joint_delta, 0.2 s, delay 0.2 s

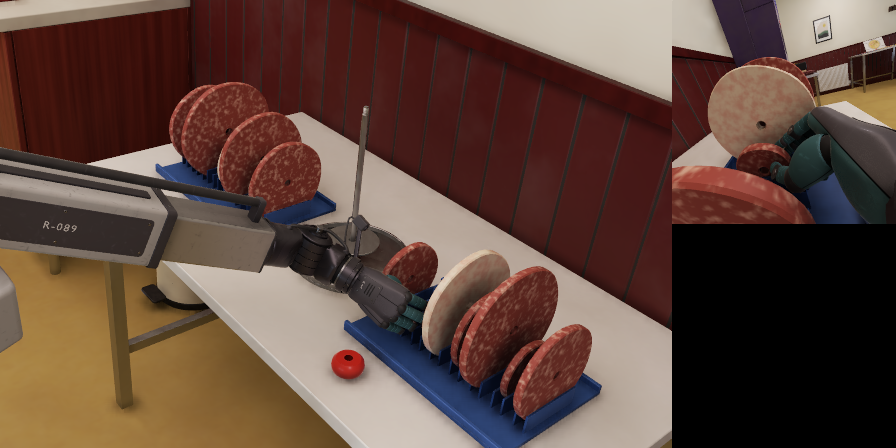R joints 30 67 162 -85 -50 164, 623 -506 73, 59 -60 -54, -60 -77 20, 17, tips 15 32 122, 24 64 123, 6 63 123, -8 31 78, -19 32 71. Torso joints 632. Base. Camera -418 -869 886, 76 40 -52, 51 -86 7

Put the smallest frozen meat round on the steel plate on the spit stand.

R500500500500500500483t500506498i500497500m500493498r500500499l501500500 B500500500
